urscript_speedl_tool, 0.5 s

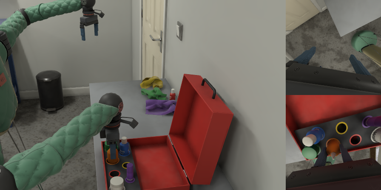R -112 757 1021, 0 100 0, 17 0 -99, 40. L -313 547 1891, 0 100 0, -50 0 -86, 110. Base. Camera 831, 0 45 90, 100 -1 0

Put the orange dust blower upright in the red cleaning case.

speedl(in_tool([-0.001, 0.001, 0.041, 0.00, 0.00, 0.00]), a=5) # right
rq_move(169) # right
speedl(in_tool([0.000, 0.000, 0.000, 0.00, 0.00, 0.00]), a=5) # left
rq_move(0) # left
set_base([0.000, 0.000, 0.000])
